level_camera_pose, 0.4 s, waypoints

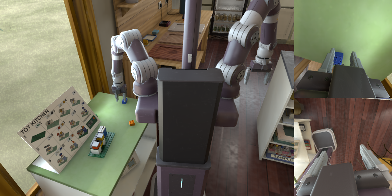R 572 640 964, 0 100 0, 99 0 -12, 94. L -232 887 1178, -1 100 -1, -99 0 15, 45. Base. Camera 945, -3 60 80, 100 5 0
R643660491500600500599500488094 L442722544499600499401500515045 B500500500

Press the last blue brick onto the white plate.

L446724556500600499401500514045
